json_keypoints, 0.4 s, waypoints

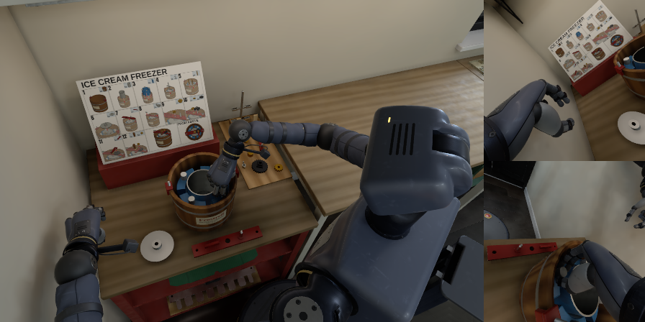R 485 -48 164, 8 4 -100, -24 97 2, 15, tips 14 31 125, 24 61 125, 5 60 125, -10 43 56, -22 42 51. L 589 314 296, 29 -18 -94, -80 49 -34, 32, tips 14 -24 124, 24 -70 125, 6 -71 125, -10 -40 66, -21 -39 60. Base. Camera 105 395 1063, 36 -51 -78, -77 -64 6
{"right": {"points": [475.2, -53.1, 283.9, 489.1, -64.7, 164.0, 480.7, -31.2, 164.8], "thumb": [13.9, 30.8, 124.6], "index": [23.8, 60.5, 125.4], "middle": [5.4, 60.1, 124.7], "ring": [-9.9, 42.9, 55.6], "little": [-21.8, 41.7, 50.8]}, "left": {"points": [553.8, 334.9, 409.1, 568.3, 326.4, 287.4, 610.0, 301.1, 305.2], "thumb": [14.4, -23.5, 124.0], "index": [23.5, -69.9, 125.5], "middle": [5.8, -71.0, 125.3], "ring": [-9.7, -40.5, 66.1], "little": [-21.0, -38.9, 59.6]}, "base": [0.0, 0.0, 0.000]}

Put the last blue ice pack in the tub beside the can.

{"right": {"points": [474.0, -53.1, 281.0, 490.2, -69.2, 161.1, 479.2, -26.4, 162.0], "thumb": [13.8, 25.8, 123.8], "index": [23.8, 66.1, 125.4], "middle": [5.5, 65.9, 124.8], "ring": [-10.0, 43.1, 55.2], "little": [-21.4, 41.7, 50.9]}, "left": {"points": [555.0, 335.2, 409.1, 568.6, 327.1, 287.2, 610.7, 301.1, 305.0], "thumb": [14.6, -23.6, 124.0], "index": [23.5, -70.8, 125.4], "middle": [5.8, -70.9, 125.3], "ring": [-9.8, -40.5, 66.3], "little": [-21.5, -39.0, 59.1]}, "base": [0.0, 0.0, 0.001]}
